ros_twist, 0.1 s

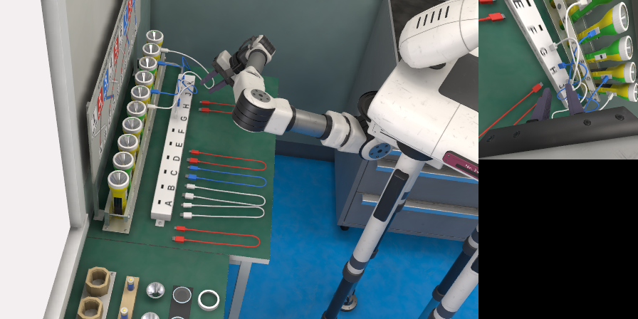R 776 -20 894, 56 31 -76, 76 15 63, 28. Base. Camera 24 1297 2285, 28 -60 -75, -84 -53 12

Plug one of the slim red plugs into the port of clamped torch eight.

twist: {linear: {x: -0.003, y: -0.096, z: -0.003}, angular: {x: 1.08, y: 0.76, z: -1.57}}
gripper: {position: 0.028}
cmd_vel: {linear: {x: 0.000, y: 0.000}, angular: {z: 0.00}}
